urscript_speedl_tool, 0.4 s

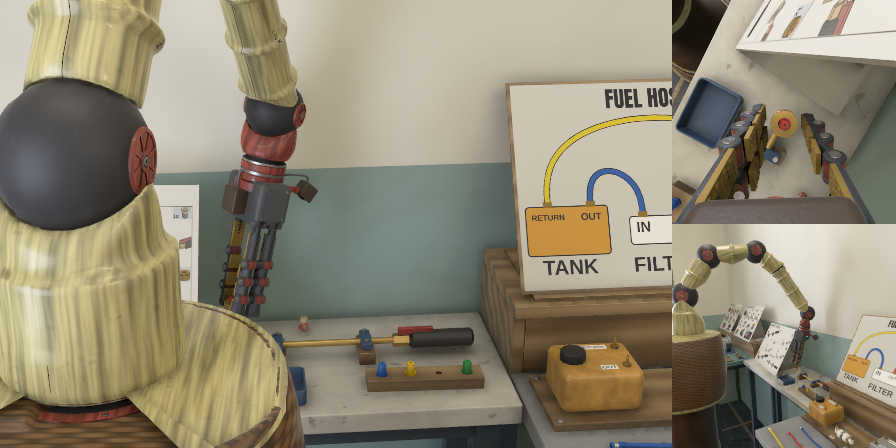R -146 645 1372, -21 96 -16, -58 0 81, 38. Camera 748, 0 36 93, 100 1 0

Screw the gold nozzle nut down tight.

speedl(in_tool([0.001, 0.002, -0.001, 0.14, 0.00, -0.55]), a=5)
rq_move(255)
